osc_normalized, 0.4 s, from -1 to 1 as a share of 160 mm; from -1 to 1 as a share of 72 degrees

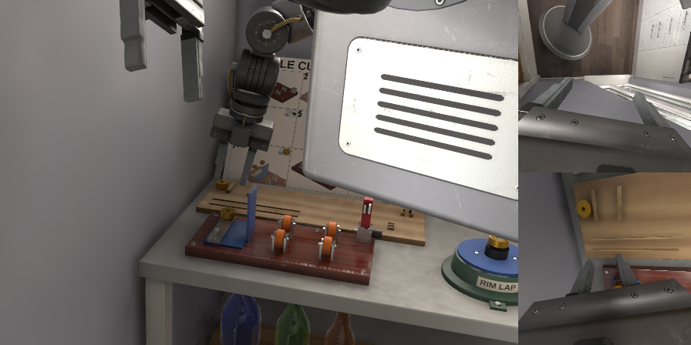R 619 -346 940, 17 8 -98, -82 -53 -19, 40. L 393 46 1222, -42 34 -84, -19 88 44, 110. Camera -72 497 1358, 56 -75 -35, -79 -61 5

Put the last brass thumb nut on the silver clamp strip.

[0.146, -0.179, -0.009, -0.100, -0.119, 0.518, 0.27, 0.000, 0.000, 0.000, 0.000, 0.000, 0.000, -1.00]
